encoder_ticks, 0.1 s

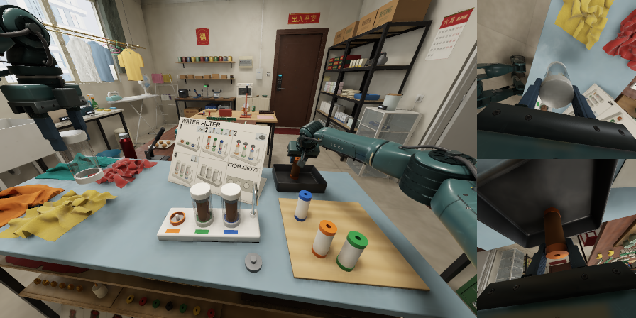R joints 95 33 -98 53 -105 61 -140, 723 -328 95, 54 -14 -83, 25 97 0, 37. L joints 136 40 -123 63 -60 105 104, 510 352 297, -1 1 -100, 100 -5 -1, 55. Torso joints 296. Base. Head -5 28. Camera 120 -8 433, 88 -8 -46, -9 -100 0
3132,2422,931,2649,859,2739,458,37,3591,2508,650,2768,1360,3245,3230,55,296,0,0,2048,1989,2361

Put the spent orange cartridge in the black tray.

3126,2422,930,2648,857,2734,460,27,3591,2507,650,2766,1360,3245,3230,45,296,0,0,2048,1989,2361
